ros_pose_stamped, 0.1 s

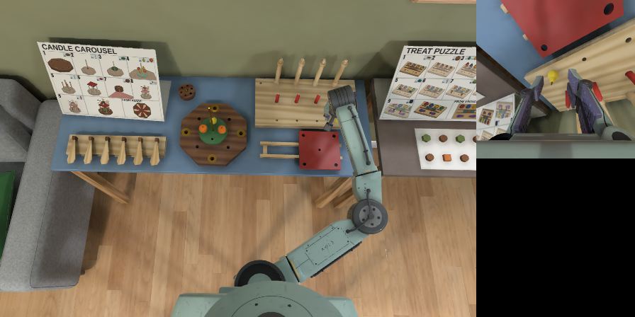R 824 -299 98, 21 -22 -95, 51 85 -8, 43. Base. Camera 251 56 1236, 33 1 -94, 2 -100 0
pose: {position: {x: 0.8239, y: -0.2991, z: 0.0980}, orientation: {x: 0.258, y: 0.954, z: -0.078, w: 0.132}}
gripper: {position: 0.0432}
base: {forward: 0.0000, left: 0.0000, turn_left: 0.000}

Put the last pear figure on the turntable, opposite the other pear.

pose: {position: {x: 0.8293, y: -0.3092, z: 0.0975}, orientation: {x: 0.258, y: 0.953, z: -0.080, w: 0.136}}
